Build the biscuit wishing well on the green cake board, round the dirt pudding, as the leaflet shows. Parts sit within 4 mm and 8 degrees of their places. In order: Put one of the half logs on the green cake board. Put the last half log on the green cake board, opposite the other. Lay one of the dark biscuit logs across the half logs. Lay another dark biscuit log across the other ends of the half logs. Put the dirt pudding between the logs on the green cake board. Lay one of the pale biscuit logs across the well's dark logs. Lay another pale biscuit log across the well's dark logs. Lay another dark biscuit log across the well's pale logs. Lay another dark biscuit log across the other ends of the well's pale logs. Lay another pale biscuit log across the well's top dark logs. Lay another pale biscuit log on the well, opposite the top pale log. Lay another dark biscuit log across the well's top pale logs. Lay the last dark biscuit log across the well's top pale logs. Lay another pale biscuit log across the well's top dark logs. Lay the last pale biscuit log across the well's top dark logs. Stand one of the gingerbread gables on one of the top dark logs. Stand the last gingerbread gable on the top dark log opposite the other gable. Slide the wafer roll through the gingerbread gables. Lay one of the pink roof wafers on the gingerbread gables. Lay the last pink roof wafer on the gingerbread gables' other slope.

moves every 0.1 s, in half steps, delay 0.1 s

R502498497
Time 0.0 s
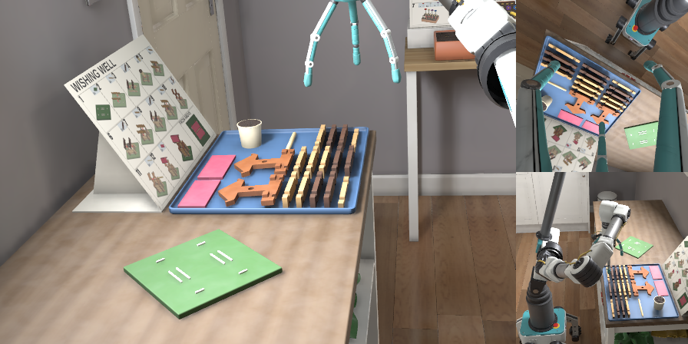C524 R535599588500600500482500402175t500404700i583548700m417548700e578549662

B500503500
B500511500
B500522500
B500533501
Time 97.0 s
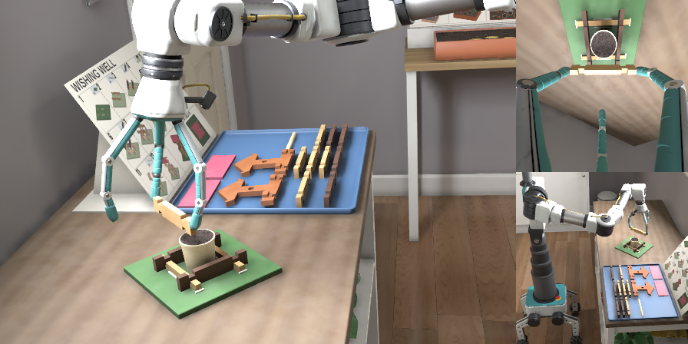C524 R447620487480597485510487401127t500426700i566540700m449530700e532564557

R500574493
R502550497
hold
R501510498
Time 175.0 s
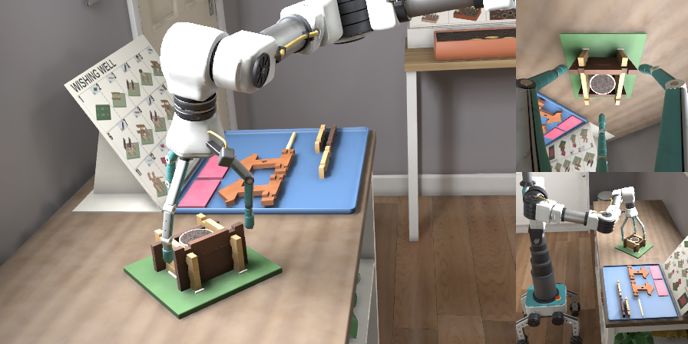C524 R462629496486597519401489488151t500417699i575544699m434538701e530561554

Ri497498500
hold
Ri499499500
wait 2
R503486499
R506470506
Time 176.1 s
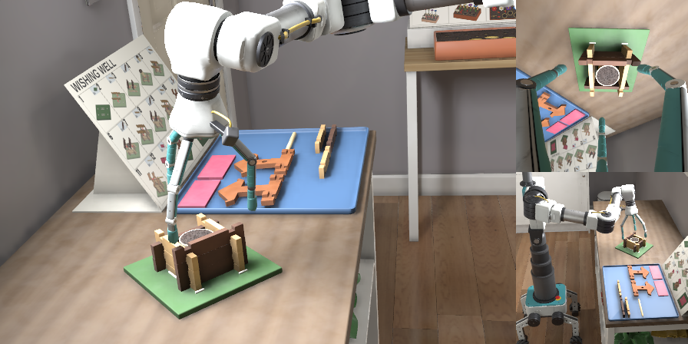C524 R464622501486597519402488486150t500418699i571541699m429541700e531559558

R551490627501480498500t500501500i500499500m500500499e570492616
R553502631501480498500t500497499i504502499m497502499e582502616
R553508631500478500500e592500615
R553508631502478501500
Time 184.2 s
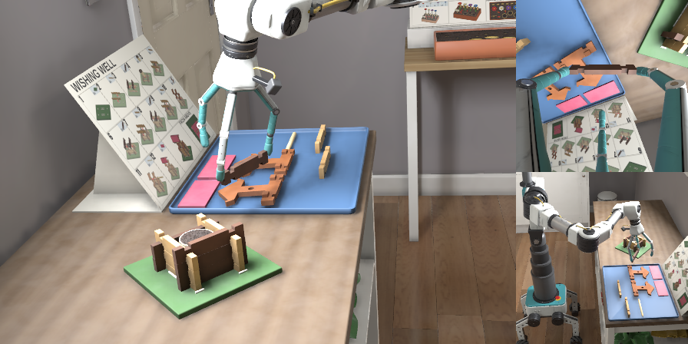C524 R472623552480597516407487464129t500426699i565540699m447531701e559557594

R435482369500524500500e401494393
R435484369500524500500e407492384
R436488371501522503500e413496378
R443500383501520503500e427502385
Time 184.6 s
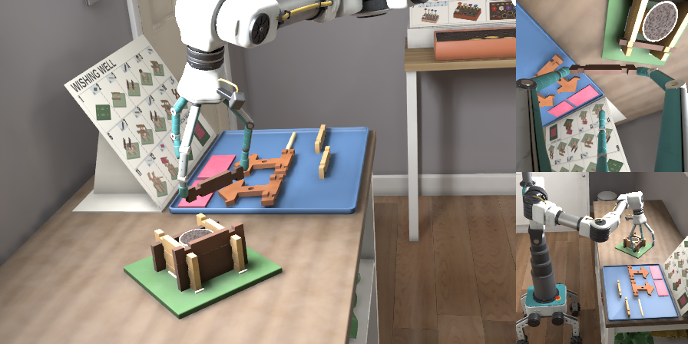C524 R461620531483597519403488478129t500426699i565540699m447531701e542556576

R451514400501516503500e446506401
R469522432499512502500
R482524461
R495516485
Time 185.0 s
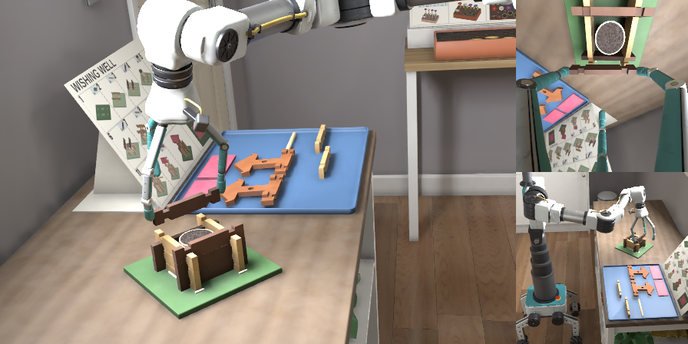C524 R452622514485597521402488488129t500426699i565540699m447531701e532556559

hold
hold
hold
hold
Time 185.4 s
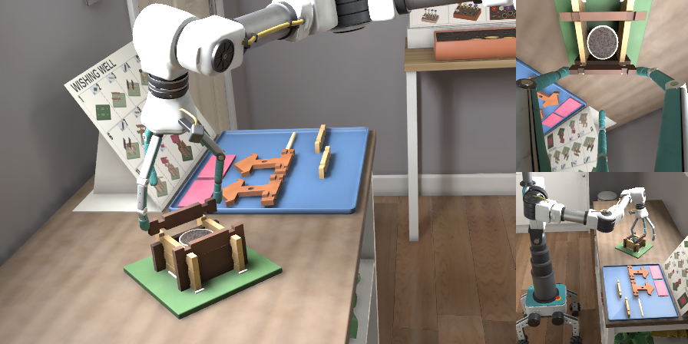C524 R451624512485597521401487489129t500426699i565540699m447531701e531558557

hold
hold
R503498499
hold
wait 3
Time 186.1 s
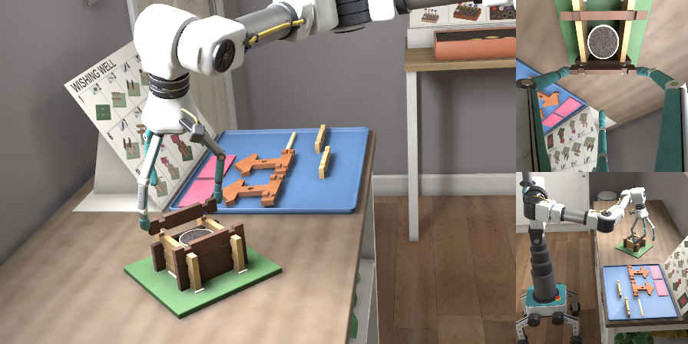C524 R451624513485597521401487489129t500426699i565540699m447531701e531558558

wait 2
R502502497499500497500
R500508496498500496500
R502512497
R501514498
R501512498
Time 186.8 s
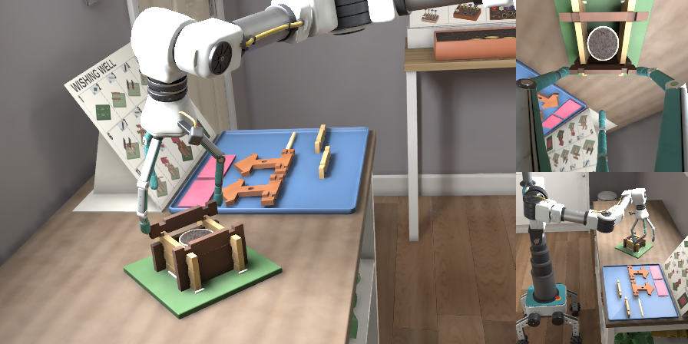C524 R451626512487597520401489489129t500426699i565540699m447531701e531558557

R501510498
R501508498
hold
hold
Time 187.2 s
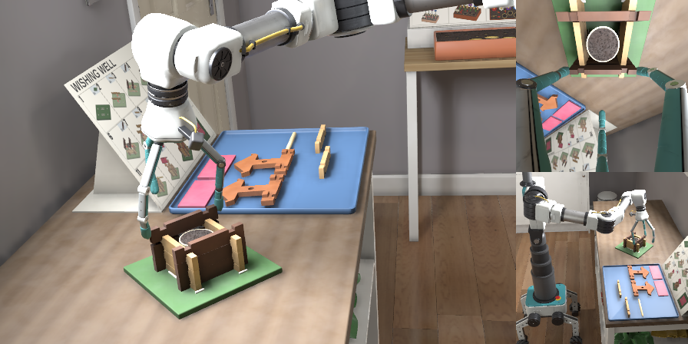C524 R451628512487597520401489489129t500426699i565540699m447531701e531559557

hold
hold
R502498497
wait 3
R503500499
R501502498
R501504498
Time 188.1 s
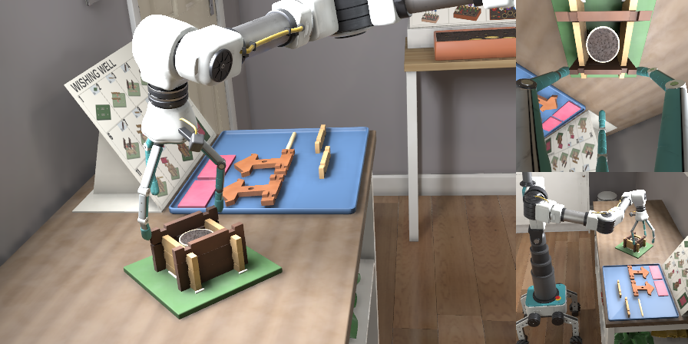C524 R451628512487597520401489489129t500426699i565540699m447531701e531560557

Rt500507501i492490502
Rt500502500i497497501
Rt500499500i501500500
Rt500499500i501500500m499501500
Rt500498500i502500500m498501500
Rt500498500i502501500m497502500
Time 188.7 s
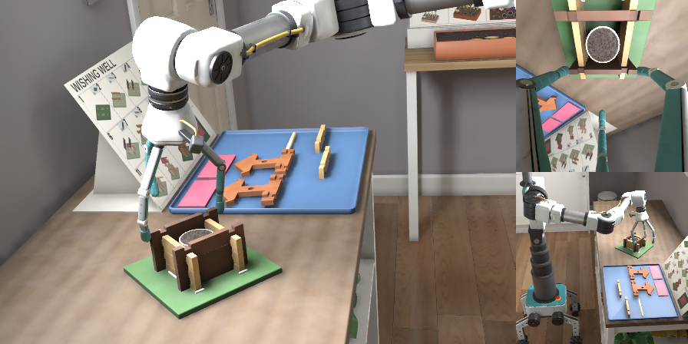C524 R451629512487597520401489489131t500424699i567541699m447531701e531560557

Rt500495500i505502500m493504500
Rt500493500i507502500m484509499
Rt500496500i504500500m486508499
Ri500499500m491505499
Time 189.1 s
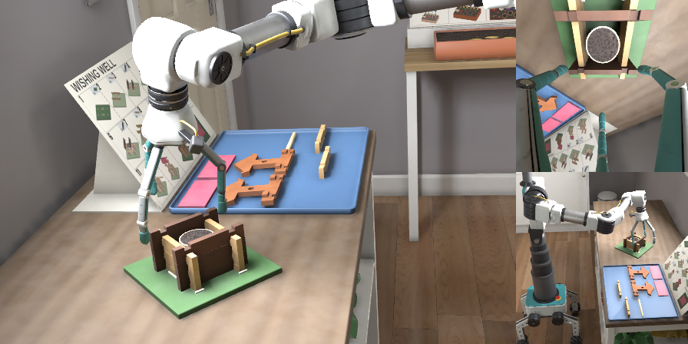C524 R451629512487597520401489489146t500418699i572543699m437537701e531560557

hold
hold
R503486499
R505472503500498500500
R516454519500494500500
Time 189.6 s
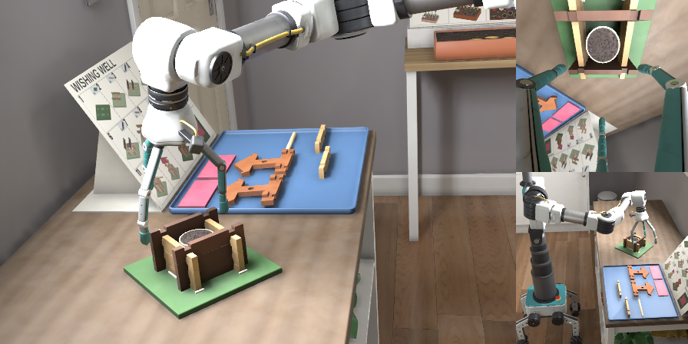C524 R451629512487597520401489489153t500417699i572542699m429541700e531560557

R531444538500488500500t500503500i497498500m501499499
R548452567500482500500t500505501i494496502m504498501
R564468591500478500500t500510502i488493503m510494502
R573490606500474500500t500499500i501500500m500500499e580496619
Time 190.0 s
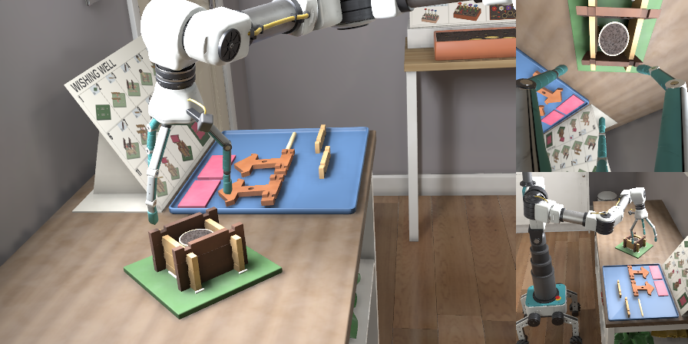C524 R454621518485597519402488484148t500420699i569540700m430540700e534557564

R579504612500472500500t500496499m497502499e589500618
R579510612500470500500i506503498e599500614
R579514612500470500500m498501500e606502607
R579514612500470500500
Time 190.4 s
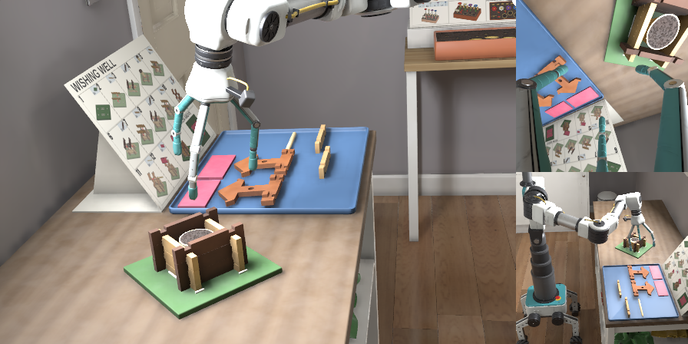C524 R466621536482597517406488468148t500419699i570540700m431540700e548557584

R580512610500470500500
R580512610500472500500
R580512610500472500500
R582512611500472500500
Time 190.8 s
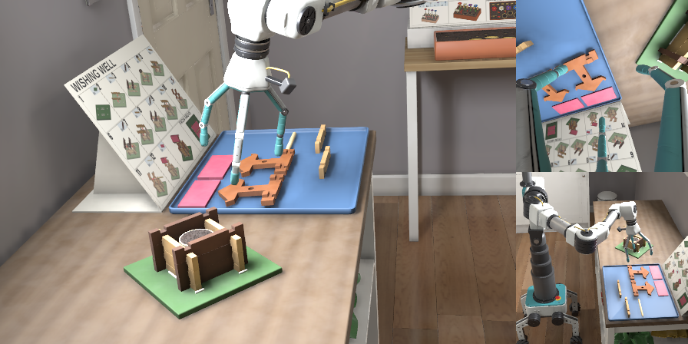C524 R479624554478597513413487453148t500419699i570540699m430540700e568557600

R582512611500470500500
R580512610502470501500
R580514610503472499500
R581516608503472499500
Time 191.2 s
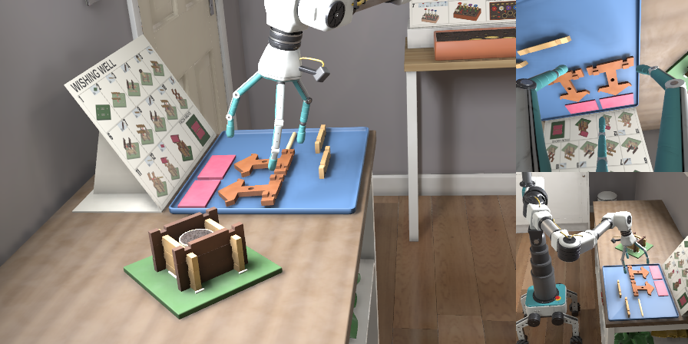C524 R492626573476597509422487439148t500419699i570540699m430540700e590556610

R579520605501472498500
R568528591500476500500
R557536572500482500500
R536536545500488500500
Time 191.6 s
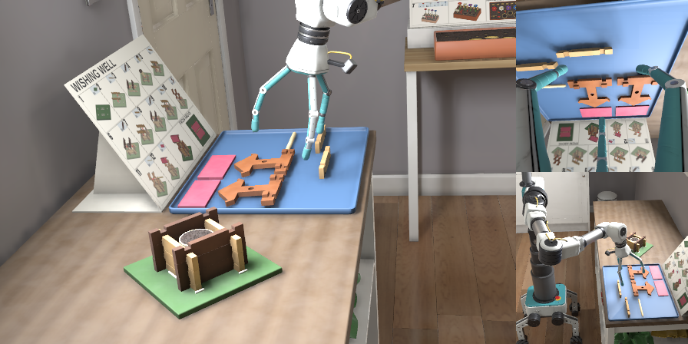C524 R505630590475597506433487427148t500419699i570540699m430540700e609553614

R520530524
hold
hold
hold
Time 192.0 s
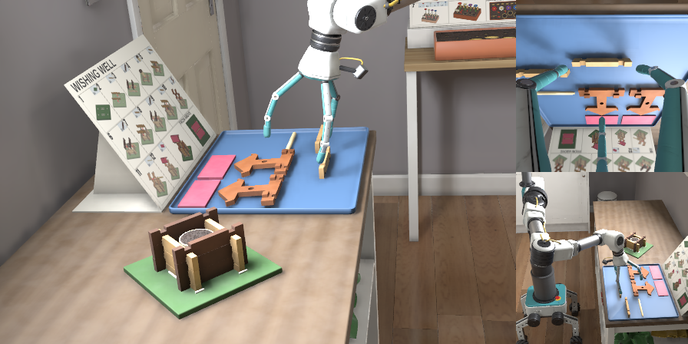C524 R509635596475597504437487424148t500419699i570540699m430540700e616552615

R502498497
hold
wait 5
R502504497
R502514497
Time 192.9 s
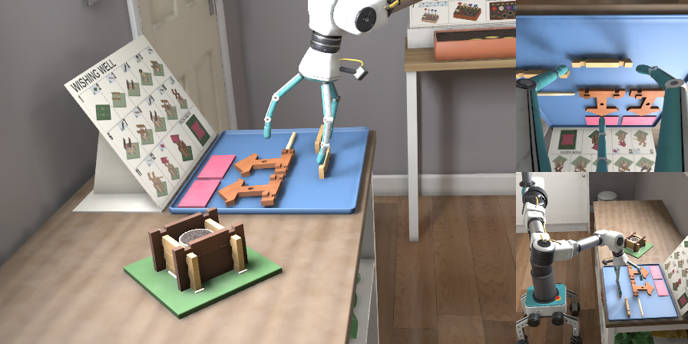C524 R509636596475597505436487424148t500419699i570540699m430540700e616552615

R502526497
R502530497
R502526497
R502518497
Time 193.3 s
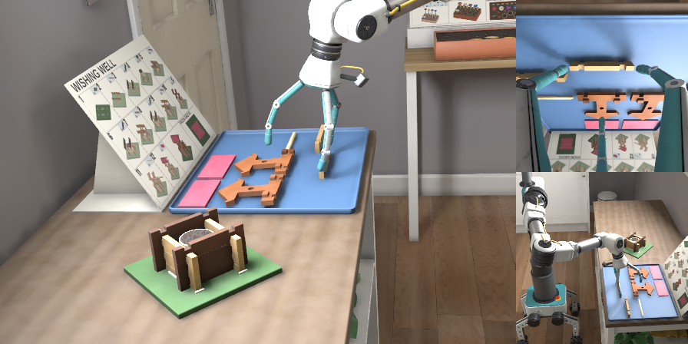C524 R509640596475597505436487424148t500419699i570540699m430540700e615553615

hold
hold
hold
Rt500503500i497499500m502499500
Rt500509500i492496500m507496500
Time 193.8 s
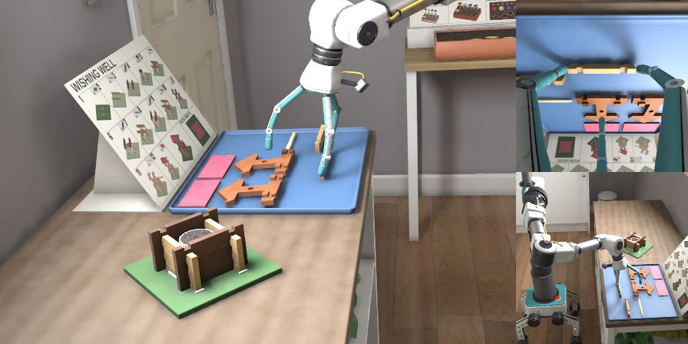C524 R509642596475597505436487424148t500419699i570540699m430540700e615554615

Rt500512500i489494500m510494500
Rt500501500i499498500m503498500
Rt500503501i494493502m502499501
Rt500508502i488489503m507496502
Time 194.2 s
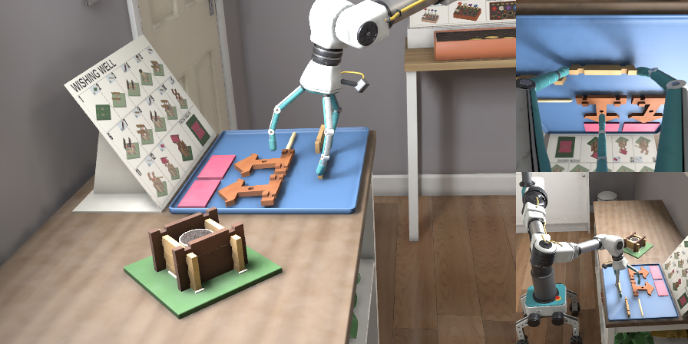C524 R509642596475597505436487424138t500424699i566540699m438536700e615554615

Rt500510501
Rt500512501i489489501m507496500
Rt500511501
Ri491487501
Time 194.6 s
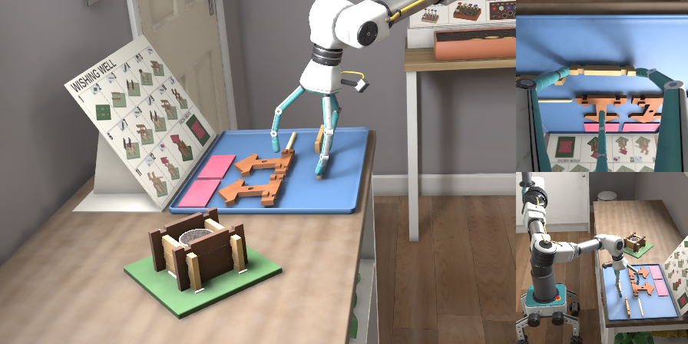C524 R509642596475597505436487424128t500425699i564541700m446531701e615554615

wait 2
R500486496
R498472492
R487450476502496501500i491486501
R476438455500490500500e471492498
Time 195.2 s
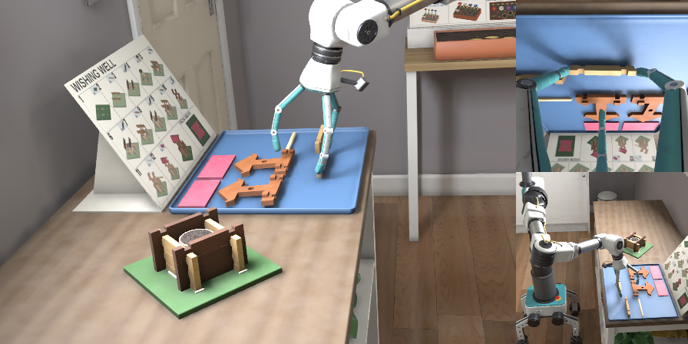C524 R509641596475597505436487424128t500425699i564541699m447531701e615553615

R458438427500484500500e447498495
R445448406500480500500e425498492
R437462389500478500500e410506487
R433472384500476500500
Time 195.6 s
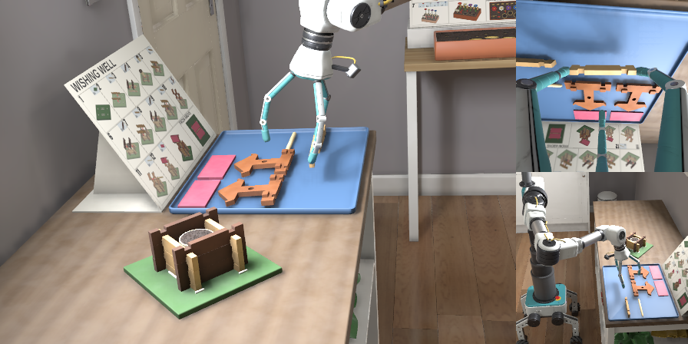C524 R503632586474597503442487420128t500425699i565540699m447531701e608553614

R432476381500474500500
R434478382500474500500
R433478379500474500500
R433478379499476502500
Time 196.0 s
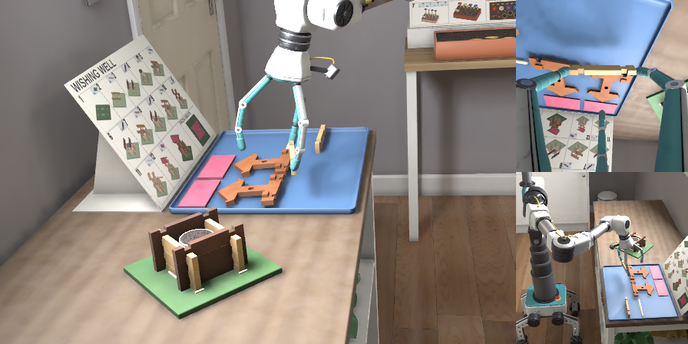C524 R492628567474597499454487412128t500425699i565540699m447531701e591555611

R433478379499476502500
R433480379499476502500
R435478380502474501500e399498443
R433480379502474501500e400494437
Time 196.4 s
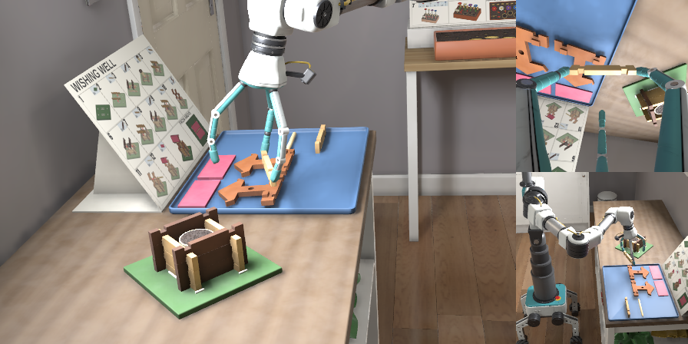C524 R480625547475597495467487407128t500425699i565540699m447531701e574557603

R435478380502474501500i490485501
R435478380500476500500
R435480380500476500500
R435478380500476500500
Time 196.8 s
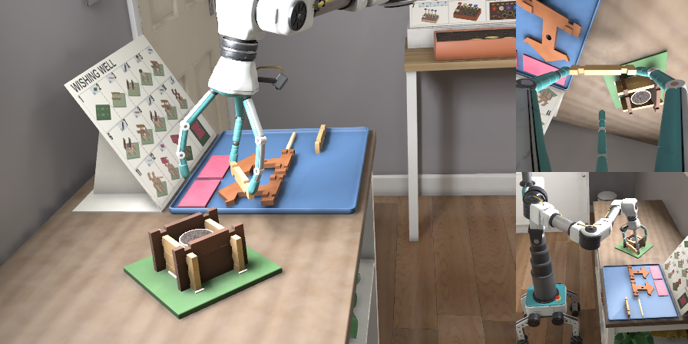C524 R469622528476597492481488403129t500425699i566539699m447531701e557556592

R434478378499474502500
R434478378499474502500e424488409
R436482379499474502500
R437486381499476502500
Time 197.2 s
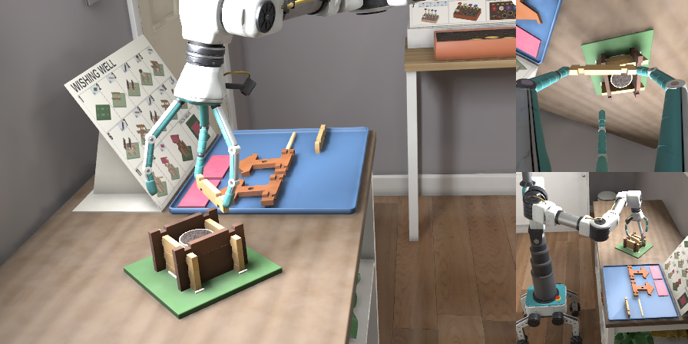C524 R459619511477597489493487401129t500425699i566539699m447531701e543555577

R443498395502478501500
R453512412502482501500
R470522442
R485524467499494502500
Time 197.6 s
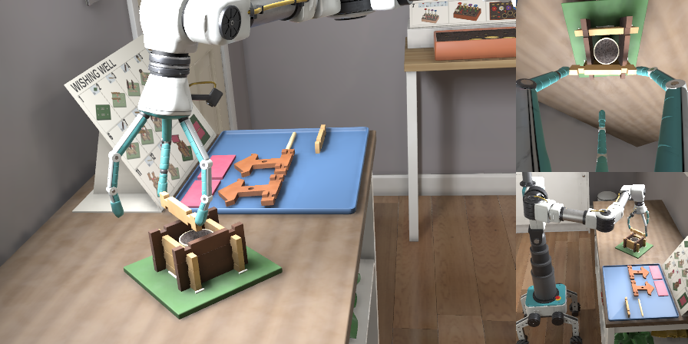C524 R448618490479597486508488401129t500425699i566539699m447531701e532554561

hold
R500506496
hold
hold
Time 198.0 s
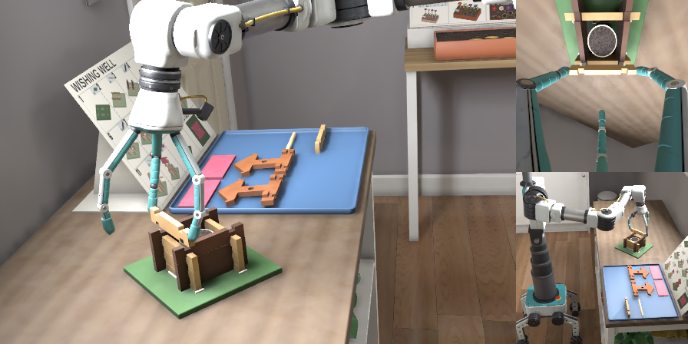C524 R446621486479597485511487401129t500425699i566539699m447531701e531556557

hold
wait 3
R504500498503500499500
R504504498
R504510498
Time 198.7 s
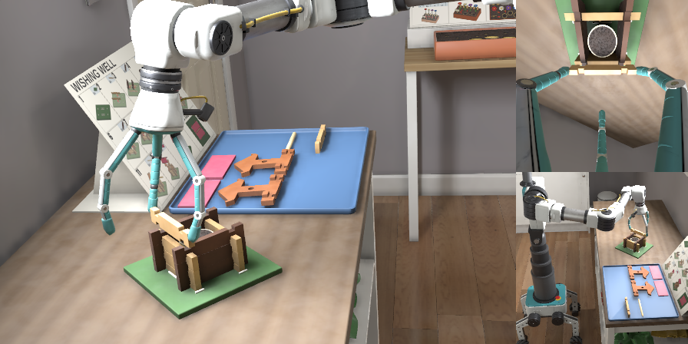C524 R446622486479597486510488401129t500425699i566539699m447531701e531556557

R501512498501500498500
R501512498
R502510497i488487502
R502508497
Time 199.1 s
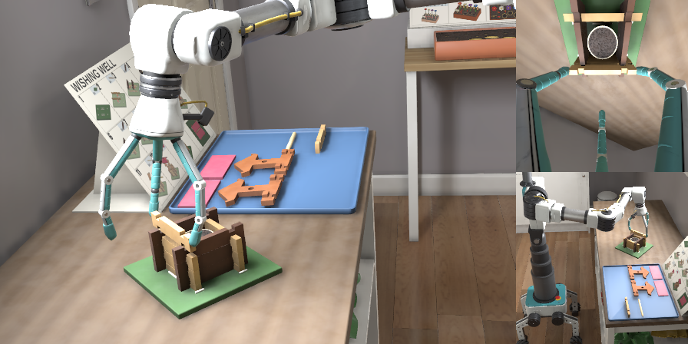C524 R446624486480597486510488401129t500425699i566539699m447531701e530556556

R504506498
hold
hold
hold
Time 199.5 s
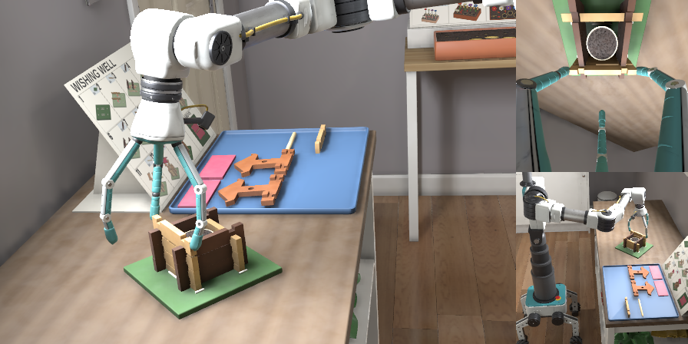C524 R446625486480597486510488401129t500425699i566540699m447531701e530557556

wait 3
R501500498
hold
R499502497
Rt500507501i491490502
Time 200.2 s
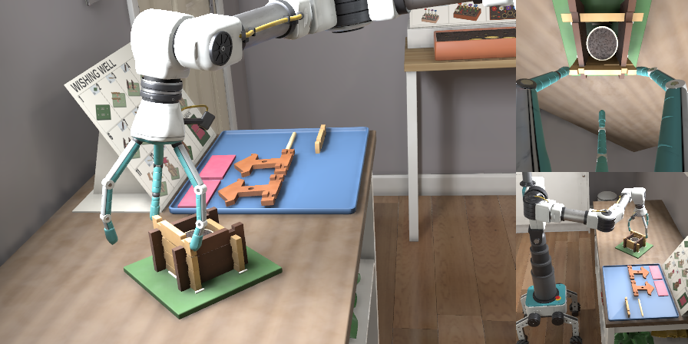C524 R446626486480597486510488401129t500425699i566540699m447531701e531557556

R502500497t500502500i497497501
Rt500499500i501500500
Rt500499500i501500500m499501500
Rt500498500i502500500m498501500
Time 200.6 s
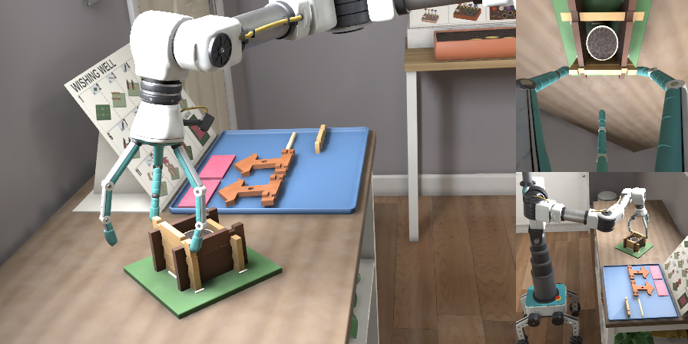C524 R446626486480597486510488401130t500424699i566541699m447531701e530558556

R501498498t500498500i502501500m497502500
Rt500495500i504502500m493504500
Rt500492500i506503500m484509499
Rt500496500i504501500m486508499
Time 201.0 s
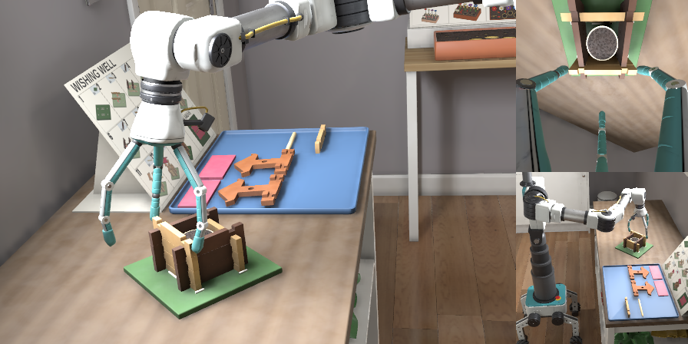C524 R446626486480597486510488401138t500421699i569542699m443533701e530558556

Ri500499500m491505499
hold
hold
R503486502
R508472510m499500500
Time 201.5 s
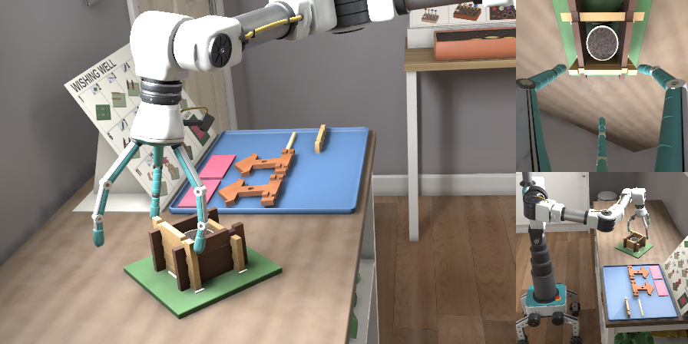C524 R446626486480597486510488401153t500417699i572542699m429541700e530558556

R519462535500506500500e515480537
R531462564500510500500t500503500i498498500m501499499e528480562
R543474594500516500500t500505501i494496502m505497501e546488587
R549486615500518500500t500502501i499499501m501500500e559496599
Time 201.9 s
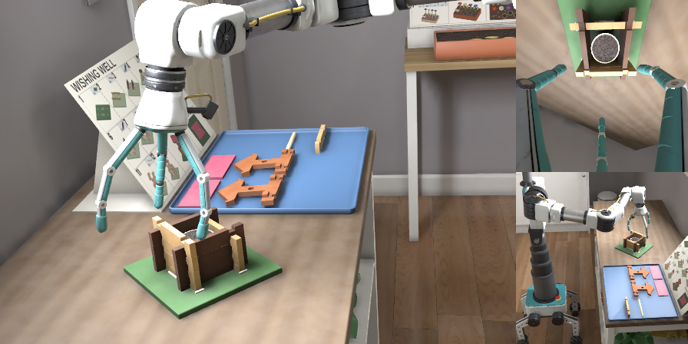C524 R448621491480597487508488401152t500418699i571542699m429541700e532555561

R555498625500520500500e568504603
R557506629500520500500i502501499m499501499e576504603
R558508627500522500500t500500499
R558508627500522500500
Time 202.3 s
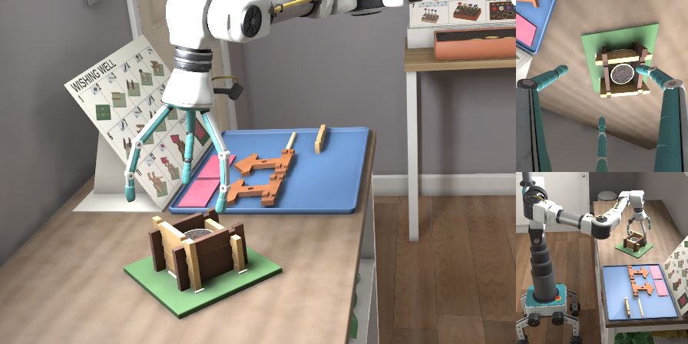C524 R455620508478597488499488401148t500420700i570540700m430540700e543555578

R558508627501520498500
R558508627501520498500
R558508627500520500500
R558506627500520500500
